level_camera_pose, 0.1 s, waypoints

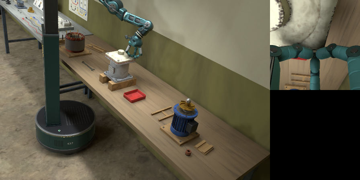R 93 758 1733, 0 100 0, 95 0 31, 8, tips 0 -13 136, 10 6 136, -11 6 136. Base. Camera 986, 7 51 86, 99 -13 0
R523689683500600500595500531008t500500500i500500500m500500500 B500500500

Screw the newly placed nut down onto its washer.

R523690683500600500566500575014t500497500i502501500m497502500
